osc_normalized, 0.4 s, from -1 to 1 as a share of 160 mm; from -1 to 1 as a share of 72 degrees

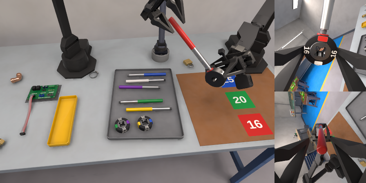R 338 -12 380, 51 63 -59, -38 -46 -81, 48. L 444 112 256, 74 -68 4, -43 -51 -74, 59. Camera 839 -132 647, -67 -1 -75, 2 100 -2

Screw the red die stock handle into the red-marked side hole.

[0.019, 0.023, -0.019, 0.000, 0.000, 0.000, -0.46, 0.000, 0.000, 0.000, 0.000, 0.000, 0.000, -0.49]
